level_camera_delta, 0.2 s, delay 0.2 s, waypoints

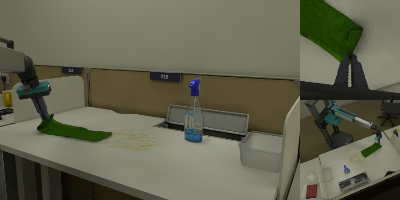R -478 313 1250, 14 92 36, -99 16 -1, 7. Camera 372, 0 18 98, 100 0 0

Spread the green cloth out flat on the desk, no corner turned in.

R491524504500500500493
